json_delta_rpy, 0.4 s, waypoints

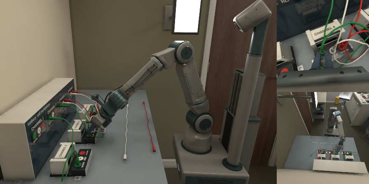R 602 139 63, 63 -16 -76, -25 -97 -1, 11. Base. Camera 344 945 530, 4 -95 -32, -100 -5 2

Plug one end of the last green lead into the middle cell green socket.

{"arm": {"position": {"x": -0.2, "y": 0.1, "z": -10.5}, "rotation": {"roll": 0.1, "pitch": 0.0, "yaw": 0.0}, "grip": 0.00}}
